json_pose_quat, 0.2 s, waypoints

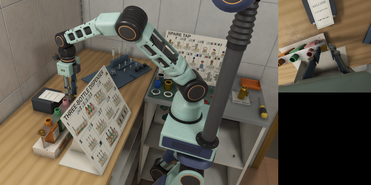R 576 40 996, 0 0 -100, 1 -100 0, 36. Base. Camera -11 902 1722, 23 -79 -57, -95 -32 7
{"arm": {"position": [0.576, 0.040, 0.996], "rotation": [0.002, 1.000, 0.005, 0.000], "gripper": 0.036}, "base": [0.000, 0.000, 0.000]}

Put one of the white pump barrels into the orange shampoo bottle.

{"arm": {"position": [0.575, 0.038, 1.011], "rotation": [0.002, 1.000, 0.006, 0.000]}}
